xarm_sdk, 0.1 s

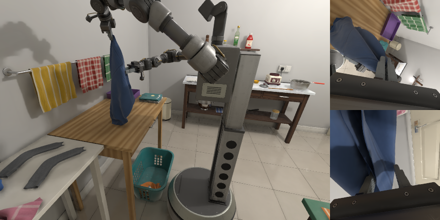R 606 20 497, 44 89 -9, -90 44 0, 44. L 674 13 695, 15 -62 -77, 18 -74 64, 3. Base. Camera 129 993 714, 18 -89 -42, -98 -21 2
right.set_servo_cartesian([605.8, 19.8, 496.7, -179.0, 84.9, -115.2])
right.set_gripper_position(344)
left.set_servo_cartesian([674.5, 13.0, 695.3, 140.1, 0.0, 13.8])
left.set_gripper_position(24)
base.move(0.0, 0.0, 0.0)

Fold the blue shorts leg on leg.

right.set_servo_cartesian([603.3, 16.1, 472.5, -179.1, 84.9, -116.9])
left.set_servo_cartesian([673.8, 13.1, 696.3, 140.0, 0.0, 13.8])
left.set_gripper_position(3)
base.move(0.1, 0.0, 0.0)
